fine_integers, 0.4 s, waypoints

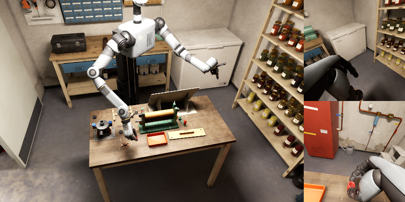R 451 -510 124, 29 29 -91, 56 -82 -9, 6, tips 17 30 123, 25 59 125, 6 45 65, -13 42 58. L 656 326 309, 38 17 -91, 58 -81 9, 19, tips 16 -22 123, 26 -71 125, 6 -44 75, -13 -40 67. Base. Camera 1098 -1154 1288, -46 59 -66, 78 62 1
45086,-50979,12420,-27661,-8227,-5525,558,1651,2995,12313,2458,5912,12484,560,4495,6545,-1346,4225,5841,65626,32573,30916,-28750,-9484,-6630,1870,1637,-2206,12349,2567,-7063,12510,560,-4389,7469,-1312,-4044,6675,0,0,0

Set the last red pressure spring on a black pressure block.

48016,-38180,17998,-24303,-13908,-4423,0,1779,3680,12152,2454,5268,12287,560,4503,6546,-1325,4150,5903,65672,32541,30871,-28756,-9482,-6619,1834,1646,-2200,12351,2591,-7065,12509,560,-4412,7437,-1314,-4044,6684,29,0,6
